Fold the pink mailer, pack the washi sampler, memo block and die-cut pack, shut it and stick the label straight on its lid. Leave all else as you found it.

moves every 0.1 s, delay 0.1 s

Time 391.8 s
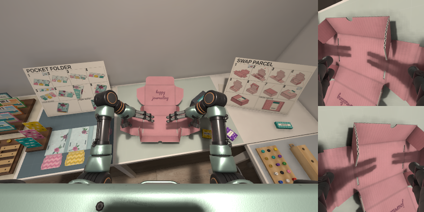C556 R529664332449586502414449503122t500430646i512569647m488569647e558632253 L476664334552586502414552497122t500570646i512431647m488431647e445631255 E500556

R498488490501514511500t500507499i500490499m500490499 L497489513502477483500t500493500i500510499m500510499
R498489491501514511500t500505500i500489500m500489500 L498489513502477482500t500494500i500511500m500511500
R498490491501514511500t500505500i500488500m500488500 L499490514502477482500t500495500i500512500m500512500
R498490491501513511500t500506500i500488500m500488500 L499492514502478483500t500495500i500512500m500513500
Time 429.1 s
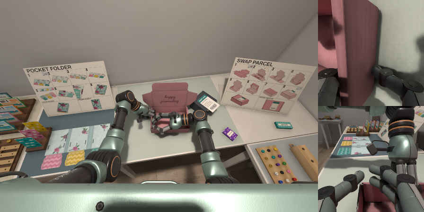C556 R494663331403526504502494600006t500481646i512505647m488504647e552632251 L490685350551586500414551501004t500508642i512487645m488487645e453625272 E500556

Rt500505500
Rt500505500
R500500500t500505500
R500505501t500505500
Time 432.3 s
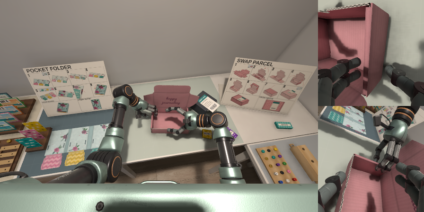C556 R517657332417547531497442581092t500445646i512554648m488554647e566633234 L490672350552585499415552501040t500532646i512475647m488475647e454625271 E500556

R536493498528503484500 L483473494483484494500
R538494498524501484500 L478484492478479492500
R541495497520499484500 L474488491476478491500t500499500
R547495495511496485500 L473489490476478491500
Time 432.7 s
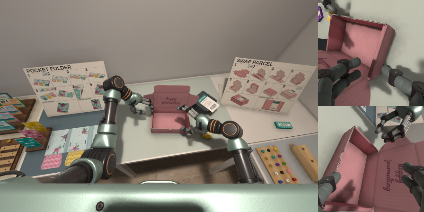C556 R532654332429549551482418554104t500439646i512560647m488560647e579630223 L483660348558581493420555474034t500527645i512475647m488475647e447625274 E500556

R552496494502493486500 L473490490476477491500
R555497493496491486500 L473489489476477491500
R554498493495491486500 L474490490477478491500
R554498492495491485500 L473490489476478491500
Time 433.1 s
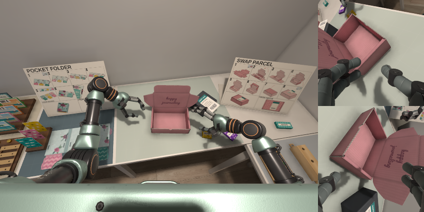C556 R553653330436559549460420545105t500439646i512561647m488560647e607617223 L472655344571570488442547434034t500526645i512475647m488475647e432625272 E500556

R554498492495491485500 L473489489476478491500
R554498492495491485500 L473489489477478491500
R554497492495491485500 L473490488477478491500
R554497492495491485500 L476491489479480492500
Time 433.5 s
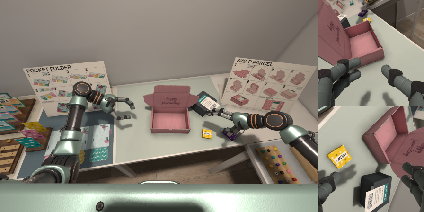C556 R576653326445575536439434544105t500439646i512561647m488560647e627595229 L462650340582557491473525407034t500526645i512475647m488475647e417625266 E500556

R554498491495491485500 L480491491482483493500
R554498491495491485500 L487494494488489495500
R554498492495491485500
R553498492495491486500 L500499499499499500500
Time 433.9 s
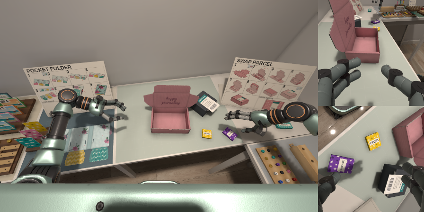C556 R600652323458588523421452539105t500439646i512561647m488560647e636576235 L454647337588547498497501400034t500526645i512475647m488475647e406623259 E500556

R554498491495491485500
R554497491495491485500
R553497491495491485500
R553498491495491485500
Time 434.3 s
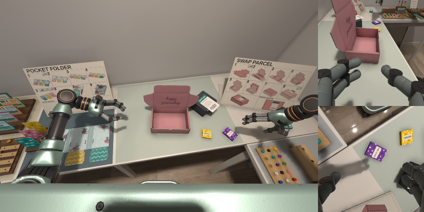C556 R622652320475596512409472530105t500439646i512561647m488560647e638567238 L454647337588547499498500400034t500526645i512475647m488475647e406623258 E500556

R553499490495491485500
R552502490496492486500
R551507490497493489500
R551513490498495492500
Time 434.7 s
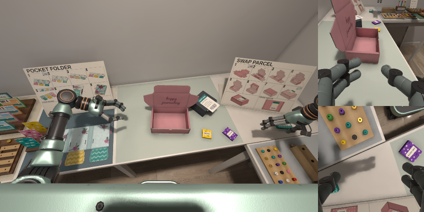C556 R645653316494600503402493520105t500439646i512561647m488560647e638571239 L454647337588547499498500400034t500526645i512475647m488475647e406623258 E500556

R549518489
R542520490
R535519491
R526515494
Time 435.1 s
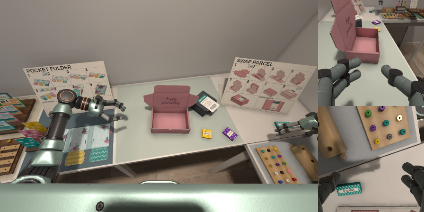C556 R665659312500600501401500515105t500439646i512561647m488560647e634582240 L454647337588547499498500400034t500526645i512475647m488475647e406623259 E500556

R519510495
R511505496
R504501498
hold
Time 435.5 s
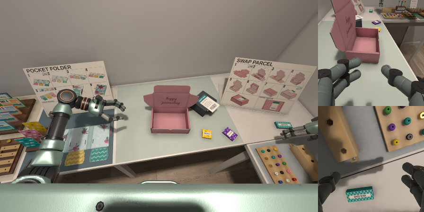C556 R674665310500600501401500515105t500439646i512561647m488560647e631588244 L454647337588547499498500400034t500526645i512475647m488475647e406623258 E500556

hold
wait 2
L498500499
R498498498
L498500498
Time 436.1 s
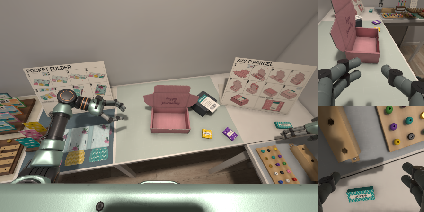C556 R675665310500600501401500515105t500439646i512561647m488560647e631588245 L454647337588547499498500400034t500526645i512475647m488475647e406623258 E500556

L498499498
R499498499500500500500
hold
B501498501
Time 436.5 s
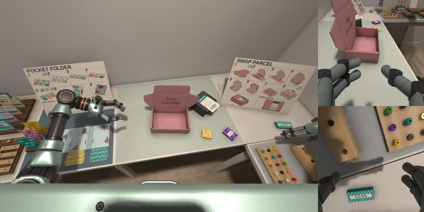C556 R674665310501600501401500515105t500439646i512561647m488560647e631587244 L453647337588547499498500400034t500526645i512475647m488475647e406623258 E500556

B504489507
B510474516
B515460525
B518453529
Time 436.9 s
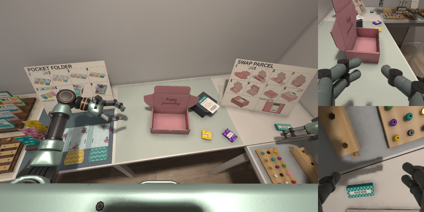C556 R676663310501600501401501515105t500439646i512561647m488560647e634588245 L454647337588547499498500400034t500526645i512475647m488475647e408623259 E500556

B518454528
B515462522
B508479513
hold
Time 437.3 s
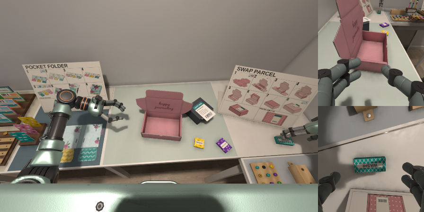C556 R673666309500600500401500515105t500439646i512561647m488560647e629587244 L452647337588548498498500400034t500526645i512475647m488475647e403623258 E500556

hold
hold
hold
hold
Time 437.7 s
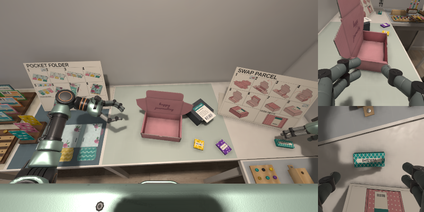C556 R675663310501600501401501515105t500439646i512561647m488560647e633587244 L453647337588547499498500400034t500526645i512475647m488475647e407622259 E500556

hold
hold
hold
hold
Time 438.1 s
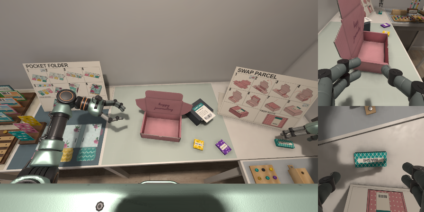C556 R674665309500600501401500515105t500439646i512561647m488560647e630587244 L453647337588548498498500400034t500526645i512475647m488475647e405623258 E500556

hold
R501514499t500501500i500499500m500499500
R501530500
R501538500
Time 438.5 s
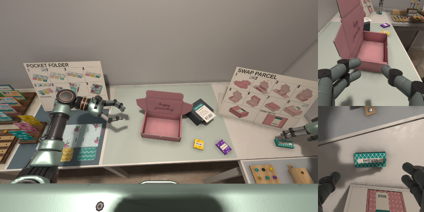C556 R675666310501600501401500515104t500439646i512560647m488560647e631589245 L453647337588547499498500400034t500526645i512475647m488475647e406623258 E500556

R500535500500500500500t500503500i500496500m500496500
R499528499i500497500m500497500
R499519499t500502500i500497500m500497500
R500511499t500509500i500490500m500490500
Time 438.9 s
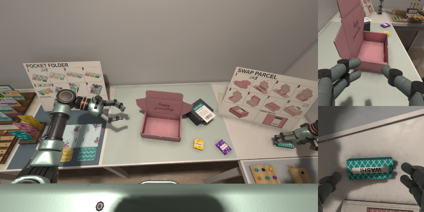C556 R675681310500600501401499515099t500441646i512558647m488558646e624597253 L453647337588547499498500400034t500526645i512475647m488475647e406623258 E500556

R500506499t500499500i500498500m500498500
Rt500503501i500497501m500497501
Rt500505501i500495501m500495501
R499499499t500510500i500493500m500493500
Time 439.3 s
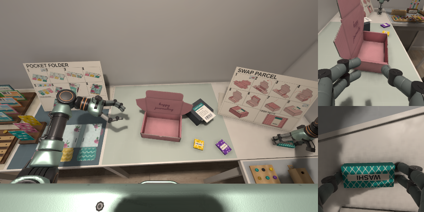C556 R675685310500600501401500515093t500444646i512553647m488553647e622599256 L453647337588547499498500400034t500526645i512475647m488475647e405623258 E500556

Rt500509500i500493500m500493500
Rt500509500i500493500m500493500
Rt500510500i500491500m500492500
hold
Rt500511499i500490499m500492499
R499497499t500512499m500491499
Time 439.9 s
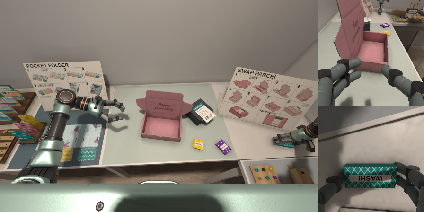C556 R675685310500600501401500515081t500450646i512548647m488547647e622599256 L453647337588547499498500400034t500526645i512475647m488475647e406623258 E500556

R499490499
R499481499m500492500
R493471501
R483466504500501500500
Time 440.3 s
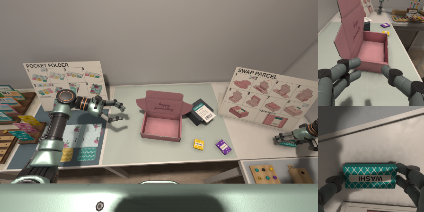C556 R675680310500600501401500515080t500450646i512548646m488547647e624597253 L453647337588547498498500400034t500526645i512475647m488475647e405623258 E500556

R467472509499502500500
R454483513499503501500
R447490515500503501500
R446492516500503500500
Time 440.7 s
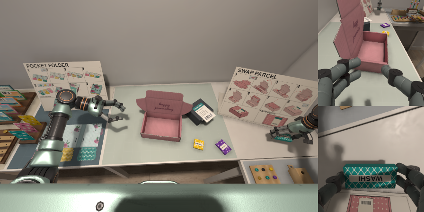C556 R660671315500600500402500518080t500450646i512548646m488547647e628594245 L453647337588547499498500400034t500526645i512475647m488475647e406623258 E500556

R447492515500503500500
R446492516500503501500
R447492515500503501500
R446492516500503501500
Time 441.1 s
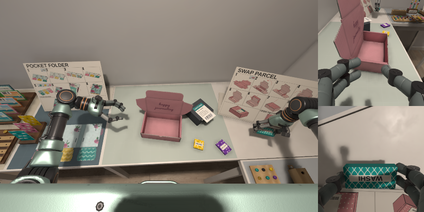C556 R638668322500600500403500523080t500450646i512548646m488547647e625599244 L453647337588547499498500400034t500526645i512475647m488475647e406623258 E500556

R448492516500503500500
R448492516500503500500
R448492515500503500500
R447492515500503501500
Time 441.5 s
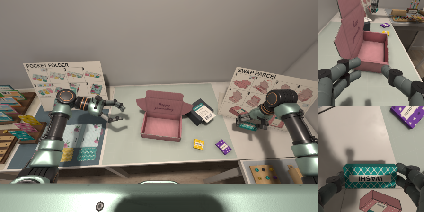C556 R617665329500600499404500527080t500450646i512548646m488547647e615610248 L453647337588547499498500400034t500526645i512475647m488475647e406623258 E500556

R447493515500503501500
R450493515500502500500
R456493513500502500500
R462494511500502500500
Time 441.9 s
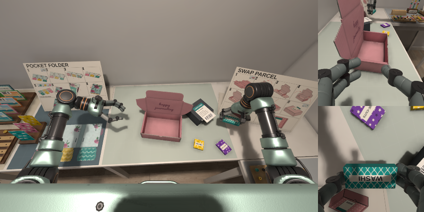C556 R596663335500600500405500530080t500450646i512548646m488547647e598620257 L453647337588547499498500400034t500526645i512475647m488475647e406623258 E500556

R471496508
R479497505500501500500
R488497503
hold
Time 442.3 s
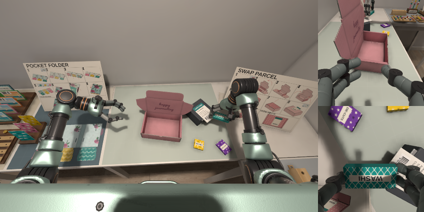C556 R585661339500600499405500533080t500450646i512548646m488547647e585625262 L453647337588547499498500400034t500526645i512475647m488475647e406623258 E500556

hold
hold
hold
hold
R501500499
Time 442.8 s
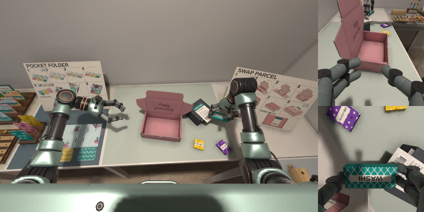C556 R584661339500600499405500533080t500450646i512548646m488547647e584625263 L453647337588547499498500400034t500526645i512475647m488475647e406623258 E500556

hold
R501500499
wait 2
B499501501
B493506509
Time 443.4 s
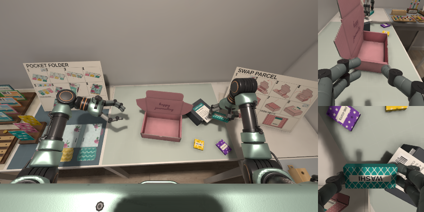C556 R585661339500600499405500533080t500450646i512548646m488547647e584625263 L453647337588547499498500400034t500526645i512475647m488475647e406623258 E500556

R500499498 B481515524
B468525540
B460532550
B458533552
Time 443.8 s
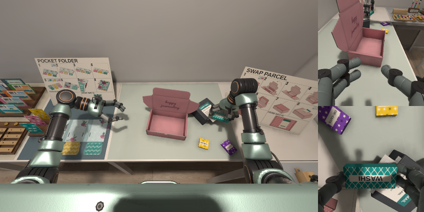C556 R584662337499600499405500533080t500450646i512548646m488547647e582625260 L452647335588548498498500400034t500526645i512475647m488475647e403622255 E500556

B463530547
B474520532
B488510516
hold
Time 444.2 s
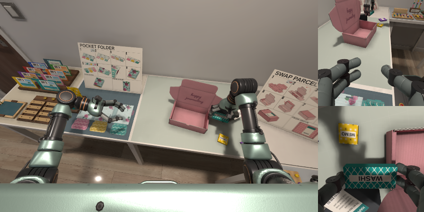C556 R586660340501600500405501533080t500450646i512548646m488547647e588625265 L454647338588547499498501400034t500526645i512475647m488475647e409623260 E500556

hold
hold
hold
hold
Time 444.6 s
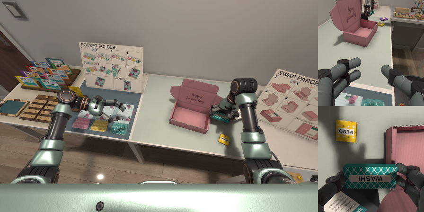C556 R584662339500600499405500533080t500450646i512548646m488547647e583625262 L453647337588548498498500400034t500526645i512475647m488475647e405623257 E500556

hold
hold
hold
hold
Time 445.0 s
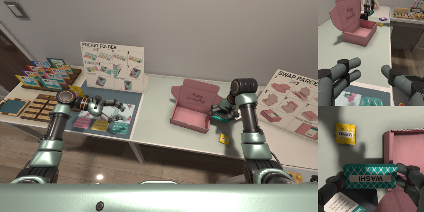C556 R585661339500600499405500533080t500450646i512548646m488547647e585625263 L453647337588547499498500400034t500526645i512475647m488475647e406623259 E500556

hold
R492499498
R483500499
R471501500
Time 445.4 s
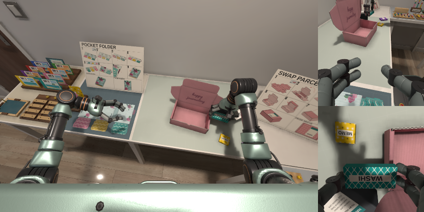C556 R584661339500600499405500533080t500450646i512548646m488547647e584625263 L453647337588547498498500400034t500526645i512475647m488475647e406623258 E500556

R463501502
R454502502
R451503502
R451508502501500500500
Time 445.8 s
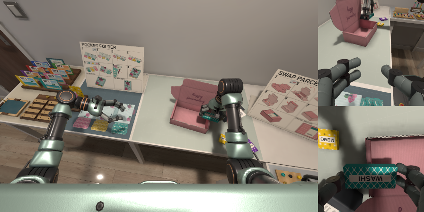C556 R569663340500600499405500533080t500450646i512548646m488547647e569628264 L453647337588547499498500400034t500526645i512475647m488475647e406623258 E500556

R456516502
R471527501
R486535500
R496535499
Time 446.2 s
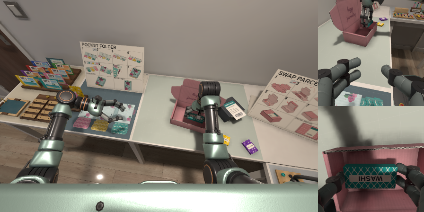C556 R552669341500600500405500533080t500450646i512548646m488547647e552628264 L453647337588547499498500400034t500526645i512475647m488475647e406623258 E500556

R500528499
R501520499
R501514499t500509500i500492500m500494500
R501507499t500503500i500497500m500498500
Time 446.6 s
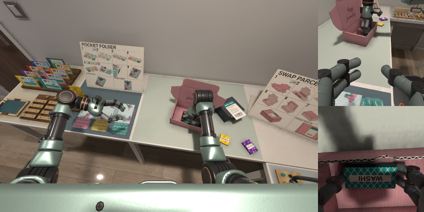C556 R550682341500600500405500533080t500450646i512548646m488547647e551629262 L453647337588547499498500400034t500526645i512475647m488475647e406623258 E500556

Rt500499500i500501500m500501500
Rt500498500i500502500m500502500
Rt500497500i500504500m500504500
Rt500496500i500505500m500505500
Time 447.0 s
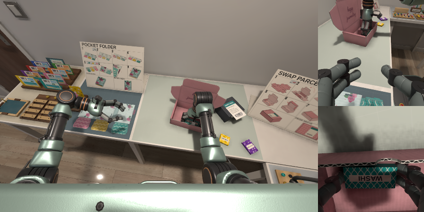C556 R551684341500600500405500533084t500448646i512550646m488549647e551629262 L453647337588547499498500400034t500526645i512475647m488475647e406623258 E500556

Rt500495500i500506500m500506500
Rt500497500i500504500m500505500
hold
hold
hold
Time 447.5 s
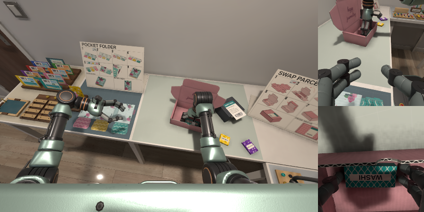C556 R551684341500600500405500533095t500444646i512555647m488555647e551629262 L453647337588547499498500400034t500526645i512475647m488475647e406623258 E500556

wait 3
R500497500
R500493500500501500500
R501480500
R501468499
R502465499
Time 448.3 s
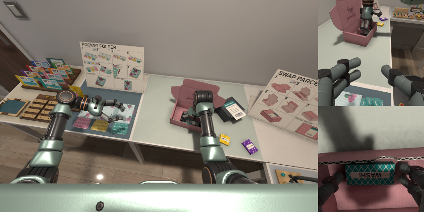C556 R551681342500600500406500533095t500444646i512555647m488555647e551629262 L453647337588547499498500400034t500526645i512475647m488475647e406623258 E500556

R503471498
R503473498
R505476497t500507500i500496500m500496500
R515485492500502500500t500508500i500489500m500489500
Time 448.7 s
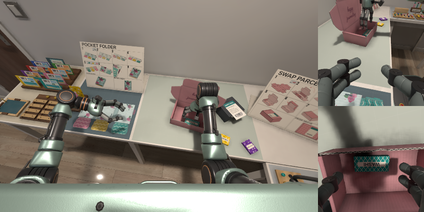C556 R551668341500600500406500533095t500444646i512555647m488555647e551628264 L453647337588547499498500400034t500526645i512475647m488475647e406623258 E500556

R527494485500504500500
R538500478500506500500t500502500i500495500m500495500
R544500475500507500500i500497500m500497500
R548501474500507500500i500498500
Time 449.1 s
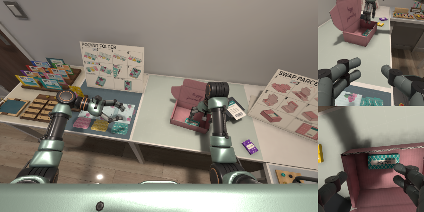C556 R561664336500600500408500538078t500451646i512546647m488546647e560630260 L453647337588547498498500400034t500526645i512475647m488475647e406623258 E500556

R547501475500507501500t500502500m500498500
R546503474500507501500t500504500
R544506474499506500500t500503500i500498500m500498500
R535511478500504500500t500506500i500494500m500495500
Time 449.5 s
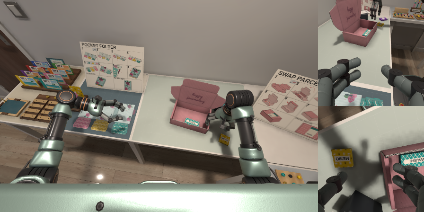C556 R580665326500600500412500547076t500452646i512544647m488544647e585628249 L453647337588547498498500400034t500526645i512475647m488475647e406623258 E500556

R526516482500502500500t500501500i500499500m500499500
R517516486t500505500i500496500m500496500
R511513491t500499500i500503500m500502500
R506507495
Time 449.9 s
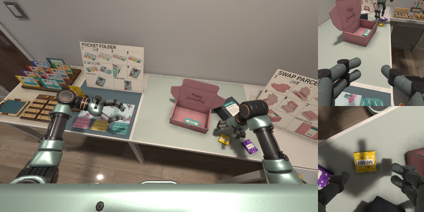C556 R591671318500600500414500551069t500455646i512541647m488542647e599623240 L453647337588547499498500400034t500526645i512475647m488475647e406623258 E500556

Rm500503500
Rt500499500
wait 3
R499499499
hold
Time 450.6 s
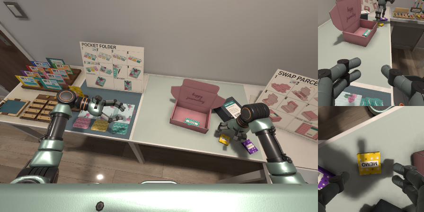C556 R593673317500600500414500551072t500455646i512544647m488544647e601622238 L453647337588547499498500400034t500526645i512475647m488475647e406623258 E500556

hold
hold
R501508499500499500500t500501500i500499500m500499500
R502517499500498500500t500504500i500496500m500496500
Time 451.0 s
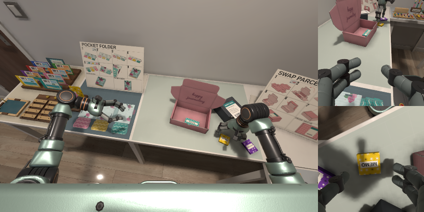C556 R593673317500600500414500550072t500455646i512544647m488544647e601622238 L453647337588547499498500400034t500526645i512475647m488475647e406623258 E500556

R502521498500497500500t500503500i500498500m500498500
R501519498500497500500t500507500i500495500m500495500
R501515499t500501500i500499500m500499500
R500512499t500505500i500496500m500496500
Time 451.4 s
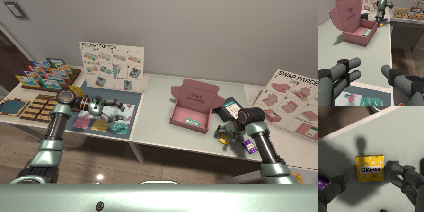C556 R594681317500600500412500547064t500460646i512540647m488540647e598624237 L453647337588547499498500400034t500526645i512475647m488475647e406623258 E500556

R500507499i500497500m500497500
R500504499t500505500i500490500m500490500
Rt500505500i500495500m500495500
Rt500505500i500495500m500495500
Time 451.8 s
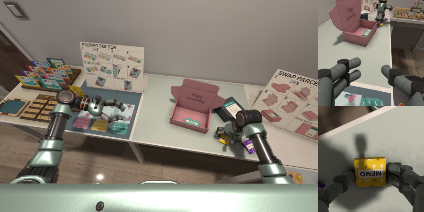C556 R594685317500600500412500547054t500464646i512535647m488535647e596625237 L453647337588547499498500400034t500526645i512475647m488475647e406623258 E500556

R500500499t500505500i500496500m500496500
Rt500504499m500496499
Rt500508498i500493499m500493499
Rt500511497i500491498m500491498
hold
Rt500511497i500490498m500490498
R500498499
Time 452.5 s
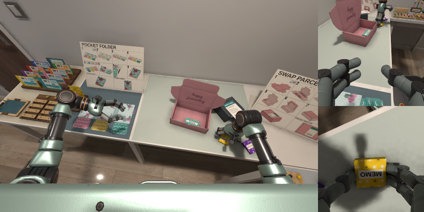C556 R594685317500600500412500547047t500467645i512532646m488532646e596625237 L453647337588547499498500400034t500526645i512475647m488475647e406623258 E500556

R500490499t500511498
R500480499
R500466500
R499456500
